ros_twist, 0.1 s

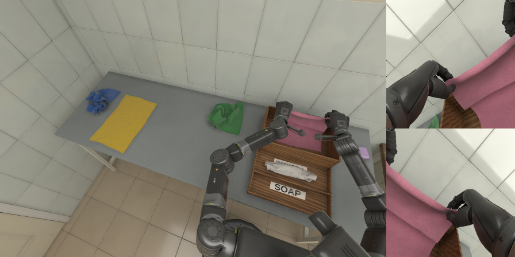R 752 -194 169, 62 3 -78, 78 8 62, 2, tips 16 44 122, 21 60 125, 4 61 124, -13 56 121, -28 59 109. L 754 17 168, 62 -5 -78, -78 10 -62, 1, tips 16 -42 122, 20 -59 126, 5 -57 125, -13 -51 122, -28 -53 109. Base. Camera 10 220 1010, 48 24 -84, 34 -94 -7

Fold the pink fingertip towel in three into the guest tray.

right_twist: {linear: {x: 0.009, y: 0.000, z: -0.063}, angular: {x: 0.01, y: -0.16, z: 0.00}}
right_gripper: {position: 0.000}
right_thumb: {thumb_x: 0.000, thumb_y: 0.000, thumb_z: 0.000}
right_index: {index_x: 0.000, index_y: 0.000, index_z: 0.000}
right_middle: {middle_x: 0.000, middle_y: 0.000, middle_z: 0.000}
right_ring: {ring_x: 0.000, ring_y: 0.000, ring_z: 0.000}
right_little: {little_x: 0.000, little_y: 0.000, little_z: 0.000}
left_twist: {linear: {x: 0.012, y: -0.002, z: -0.061}, angular: {x: 0.03, y: -0.22, z: 0.01}}
left_gripper: {position: 0.000}
left_thumb: {thumb_x: 0.000, thumb_y: 0.000, thumb_z: 0.000}
left_index: {index_x: 0.000, index_y: 0.000, index_z: 0.000}
left_middle: {middle_x: 0.000, middle_y: 0.000, middle_z: 0.000}
left_ring: {ring_x: 0.000, ring_y: 0.000, ring_z: 0.000}
left_little: {little_x: 0.000, little_y: 0.000, little_z: 0.000}
cmd_vel: {linear: {x: 0.000, y: 0.000}, angular: {z: 0.00}}
